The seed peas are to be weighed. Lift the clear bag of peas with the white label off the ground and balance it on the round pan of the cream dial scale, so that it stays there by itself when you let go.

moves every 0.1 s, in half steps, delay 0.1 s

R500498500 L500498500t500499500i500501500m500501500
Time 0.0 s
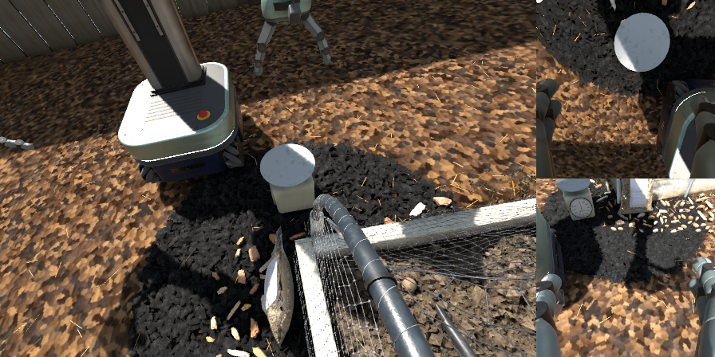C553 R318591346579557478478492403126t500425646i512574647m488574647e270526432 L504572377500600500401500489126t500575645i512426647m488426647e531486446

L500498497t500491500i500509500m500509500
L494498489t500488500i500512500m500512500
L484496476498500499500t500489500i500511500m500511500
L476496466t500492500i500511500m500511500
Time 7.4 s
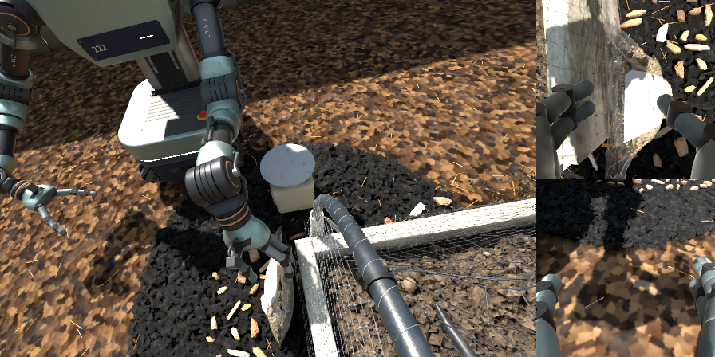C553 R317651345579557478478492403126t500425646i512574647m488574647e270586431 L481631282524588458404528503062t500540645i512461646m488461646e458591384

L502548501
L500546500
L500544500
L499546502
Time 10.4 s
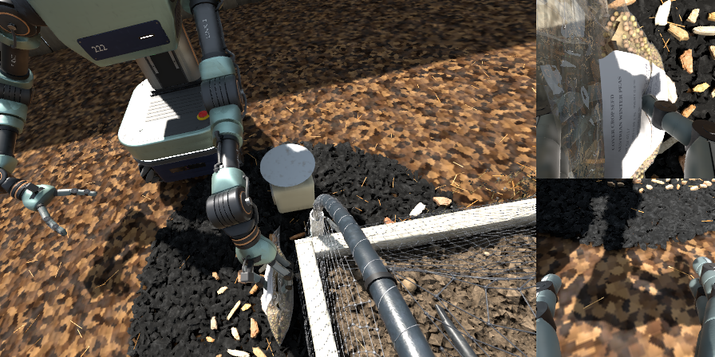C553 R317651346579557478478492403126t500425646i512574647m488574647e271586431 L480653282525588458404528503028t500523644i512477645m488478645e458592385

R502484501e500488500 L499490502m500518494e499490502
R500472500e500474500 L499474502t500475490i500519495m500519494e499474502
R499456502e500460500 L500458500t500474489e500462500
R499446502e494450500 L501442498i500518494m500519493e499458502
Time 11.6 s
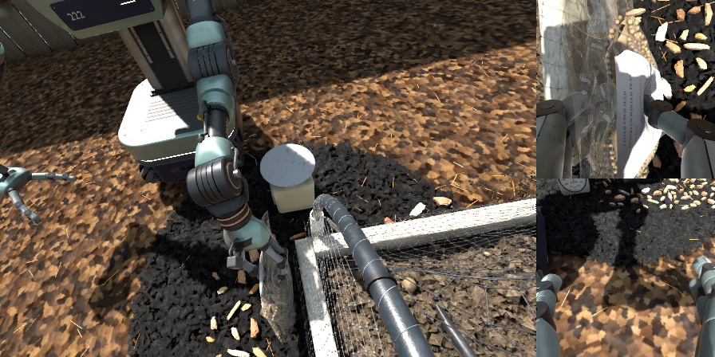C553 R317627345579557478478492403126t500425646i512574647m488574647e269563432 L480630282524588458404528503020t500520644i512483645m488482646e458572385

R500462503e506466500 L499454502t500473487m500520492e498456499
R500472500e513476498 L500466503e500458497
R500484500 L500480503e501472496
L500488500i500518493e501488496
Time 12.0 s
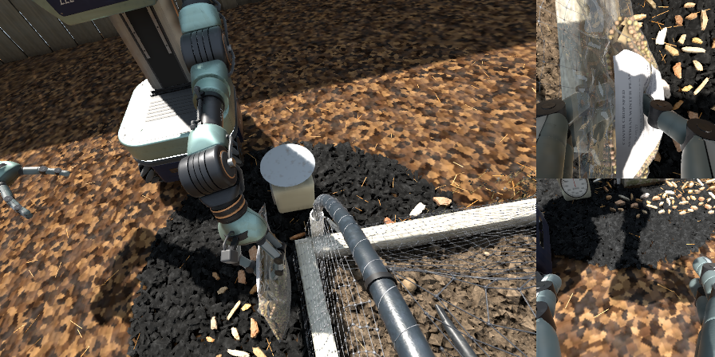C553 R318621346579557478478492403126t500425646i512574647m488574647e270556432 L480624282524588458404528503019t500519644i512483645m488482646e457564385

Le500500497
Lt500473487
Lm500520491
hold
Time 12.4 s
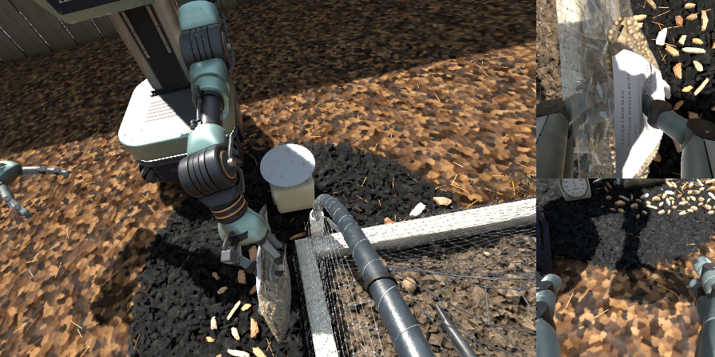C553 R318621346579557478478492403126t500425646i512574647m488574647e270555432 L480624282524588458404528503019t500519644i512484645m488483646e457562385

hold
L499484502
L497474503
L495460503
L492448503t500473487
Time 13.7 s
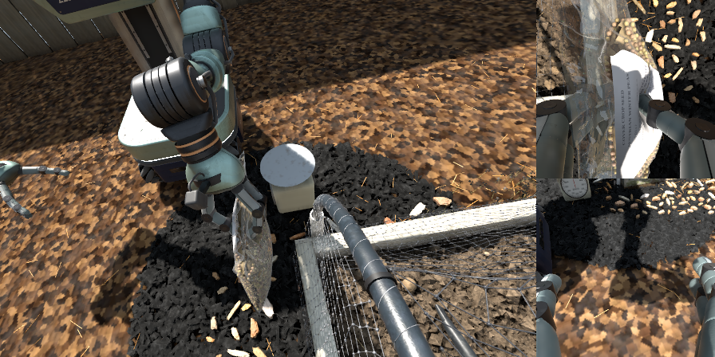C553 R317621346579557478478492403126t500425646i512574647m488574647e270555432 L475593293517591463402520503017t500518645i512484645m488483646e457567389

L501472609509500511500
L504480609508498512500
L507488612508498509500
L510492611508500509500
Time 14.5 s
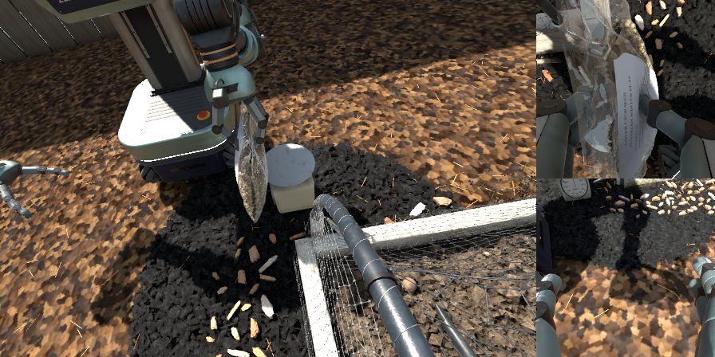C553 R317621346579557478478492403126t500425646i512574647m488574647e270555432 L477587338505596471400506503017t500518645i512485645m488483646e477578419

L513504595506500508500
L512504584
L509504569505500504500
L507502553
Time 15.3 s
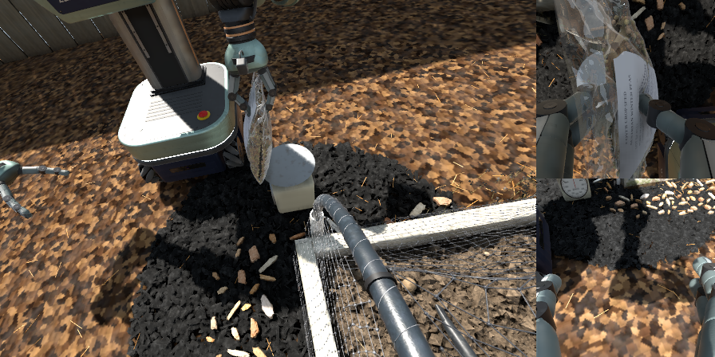C553 R318621346579557478478492403126t500425646i512574647m488574647e270555431 L480591366500597475400501503017t500518645i512485645m488483646e514555449

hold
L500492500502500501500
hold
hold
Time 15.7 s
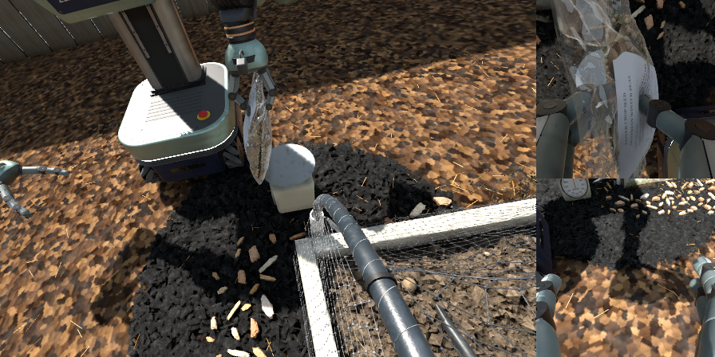C553 R318621346579557478478492403126t500425646i512574647m488574647e270555431 L480592367500597476400501503017t500518645i512485645m488483646e514554450

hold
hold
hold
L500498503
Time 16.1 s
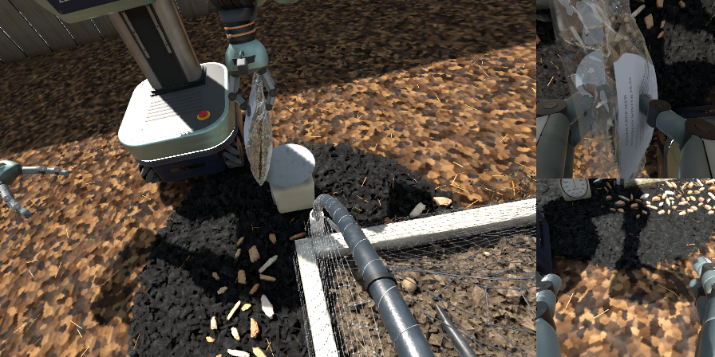C553 R318621346579557478478492403126t500425646i512574647m488574647e270555431 L480592366500597476400500503017t500518645i512485645m488483646e514554450

L503508503
L506524502500500503500
L507538501500500506500
L513544500501500508500
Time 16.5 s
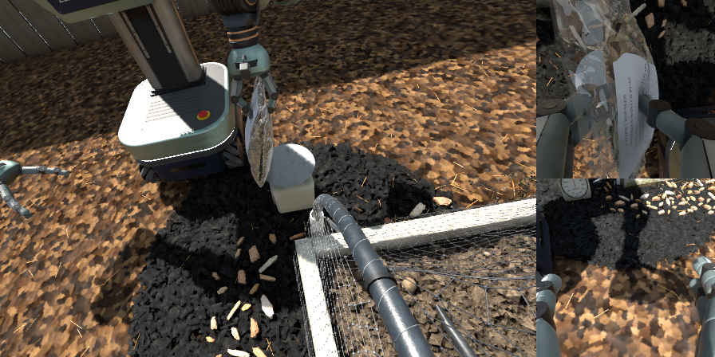C553 R318621346579557478478492403126t500425646i512574647m488574647e270555431 L481595367499597476400500503017t500518645i512485645m488483646e514554451

L521544500500500513500
L538538499501500517500
L552532500503500521500
L565532498502500523500
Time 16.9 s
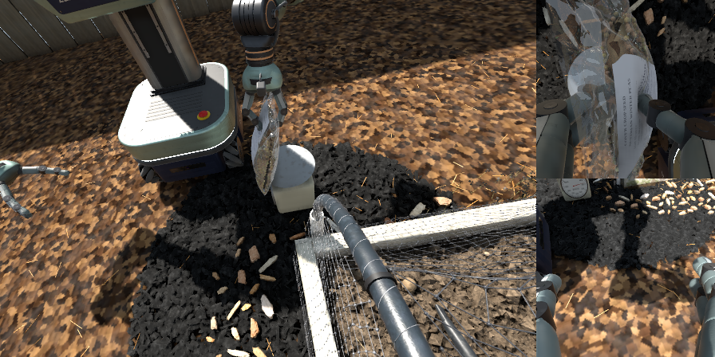C553 R318621346579557478478492403126t500425646i512574647m488574647e270555431 L485606367491597476400492503017t500518645i512485644m488483646e518548455

L572538496500500524500
L572548496500498524500
L566556496500498524500
L554564499500500521500t500475488
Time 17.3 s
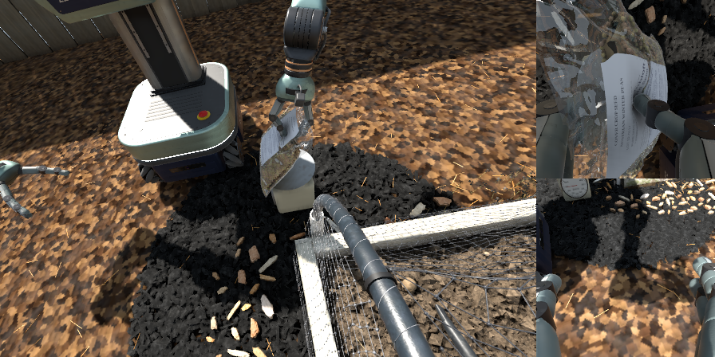C553 R317621346579557478478492403126t500425646i512574647m488574647e270555431 L500614366475594477403475503015t500516644i512484645m488483646e525534454

L541568501501500520500t500476488
L526564501501500517500
L513558500501500514500i500520492m500522490
L507550501502500507500
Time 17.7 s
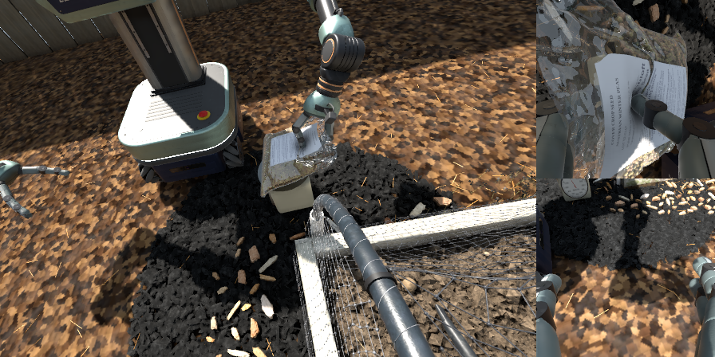C553 R318621346579557478478492403126t500425646i512574647m488574647e270556431 L509628366461589477408461502014t500514643i512483646m488482647e517550453

L504546501502500501500
L500538503
L497528503503502497500
L495516503503502497500t500479490
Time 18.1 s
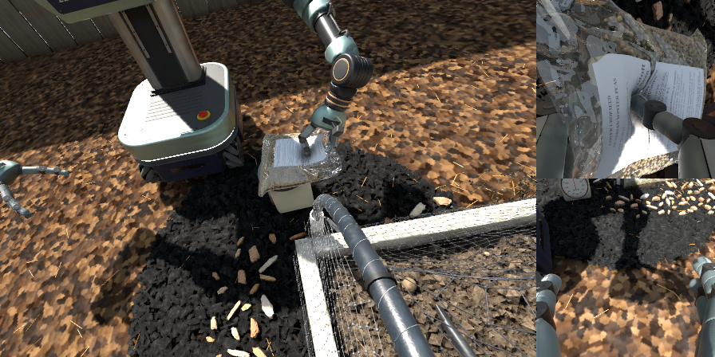C553 R317621346579557478478492403126t500425646i512574647m488574647e270555431 L512637365457587476410456502013t500512642i512482646m488482647e511558449

hold
hold
hold
hold
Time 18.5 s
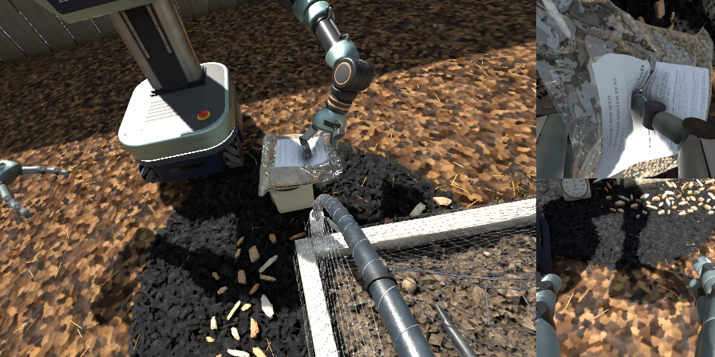C553 R318621346579557478478492403126t500425646i512574647m488574647e270556431 L512638365456587477411455503013t500512642i512482646m488482647e511559448

hold
L500498500500500500500
hold
hold
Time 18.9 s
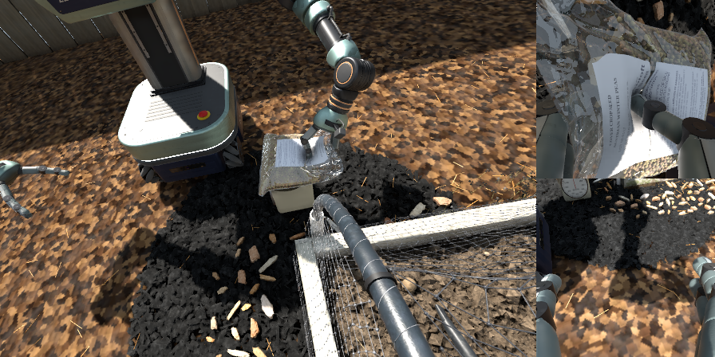C553 R318621346579557478478492403126t500425646i512574647m488574647e270556431 L513638365455586476411454503013t500512642i512482646m488483646e511559448

hold
hold
hold
hold
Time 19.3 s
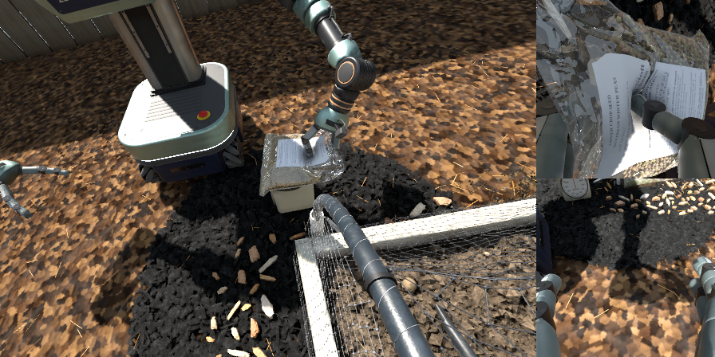C553 R318621346579557478478492403126t500425646i512574647m488574647e270555431 L513638365455586476411454503013t500512642i512482646m488483647e511558448

Lt500487494i500515494m500515493
Lt500503500i500502498m500501498
Lt500516503i500491500m500490500
Lt500517503i500491500m500489500
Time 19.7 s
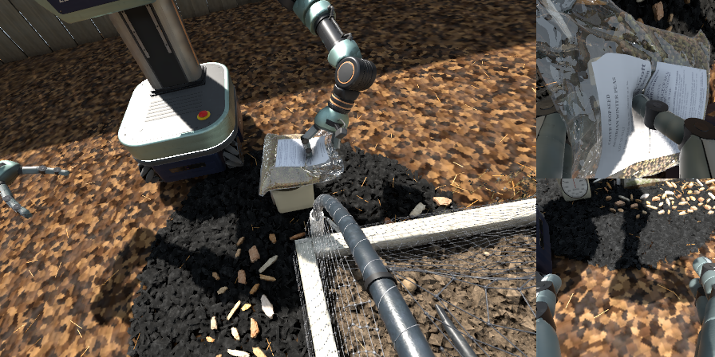C553 R317621346579557478478492403126t500425646i512574647m488574647e270555431 L513638365455586476411454503020t500516643i512478647m488479647e511558448

Lt500517503i500493499m500491499
Lt500515503
Lt500511502i500498500m500497500
Lt500512501i500495500m500494500
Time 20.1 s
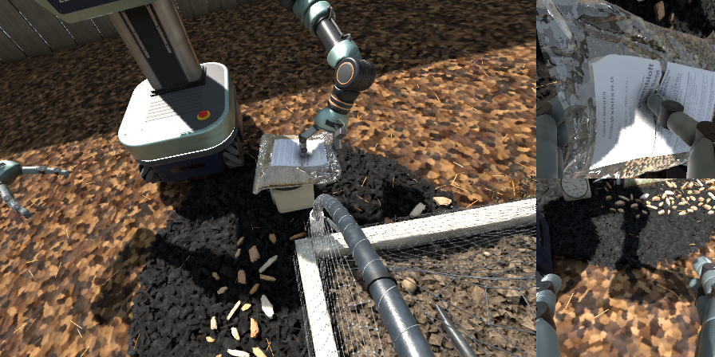C553 R318621346579557478478492403126t500425646i512574647m488574647e270555431 L513638365456586476411455503046t500532645i512468646m488468646e511559448

L495496503501500496500t500521499i500486499m500485499
L500490503502500494500t500521498i500484499m500484499
L514472502t500519498i500486499m500486499
L530456499t500508499m500497500
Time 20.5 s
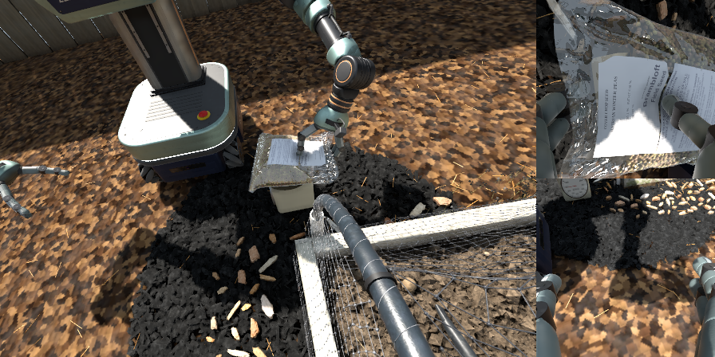C553 R318621346579557478478492403126t500425646i512574647m488574647e270555431 L514637365458587477410457502078t500550645i512454646m488454646e511558448

L541442498500502497500t500494501m500502501
L541438498t500490501i500501500m500505501
L540428500500500497500t500491501i500503501m500506501
L534422500501500498500i500506501
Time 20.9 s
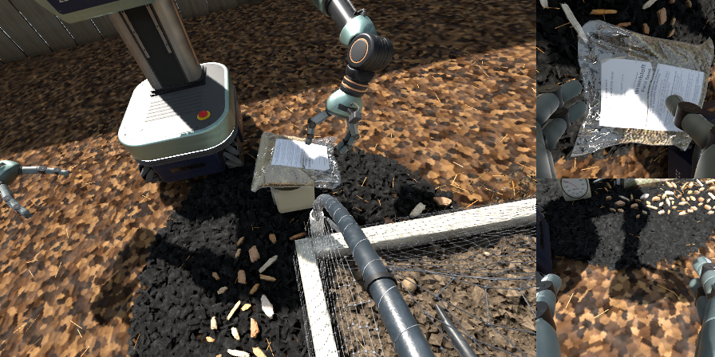C553 R318621346579557478478492403126t500425646i512574647m488574647e270555431 L522625365459588477409458503078t500547645i512450646m488453646e518549448

L528422501501500498500i500506501
L521424500501500498500
L514442502i500503500
L507462501
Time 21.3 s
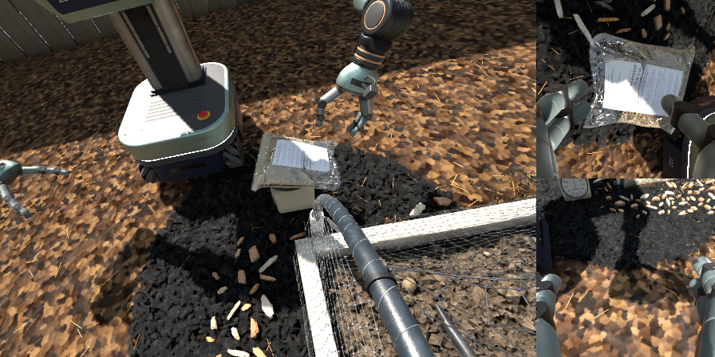C553 R318621346579557478478492403126t500425646i512574647m488574647e270555431 L528610365460589478409460502071t500544645i512456647m488457647e526533449

L503482500
hold
hold
hold
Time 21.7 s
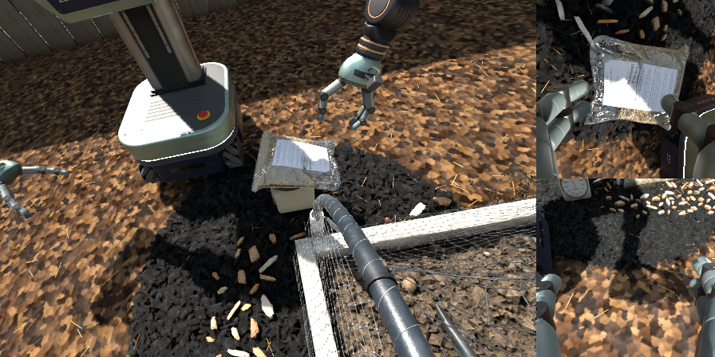C553 R318621346579557478478492403126t500425646i512574647m488574647e270555431 L528607365460589478409459502071t500544645i512457646m488457647e528526448

hold
hold
L499498502
hold
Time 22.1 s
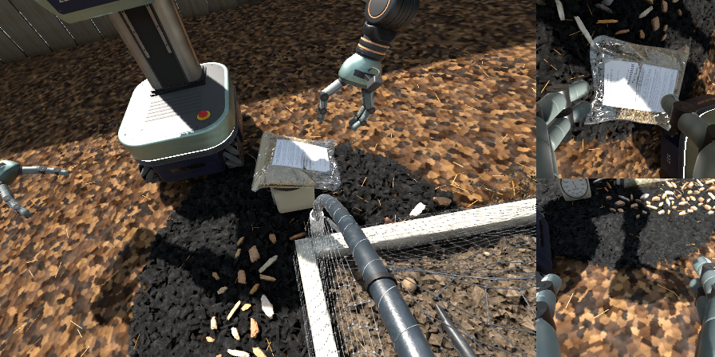C553 R318621346579557478478492403126t500425646i512574647m488574647e270555431 L528607365460589478409459502071t500544645i512457646m488457647e528526448

hold
hold
hold
hold
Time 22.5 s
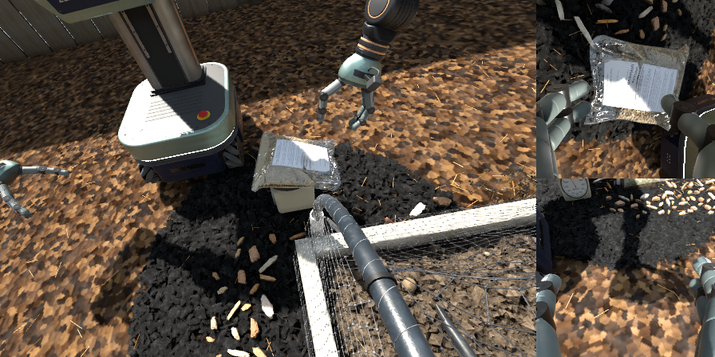C553 R318621346579557478478492403126t500425646i512574647m488574647e270555431 L528607365460589478409459502071t500544645i512457646m488457647e529526448

hold
hold
hold
hold
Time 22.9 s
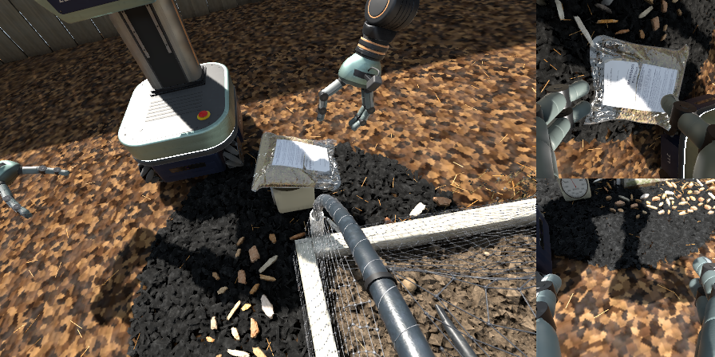C553 R318621346579557478478492403126t500425646i512574647m488574647e270555431 L528607365460589478409459502071t500544645i512457646m488457647e529526448

done
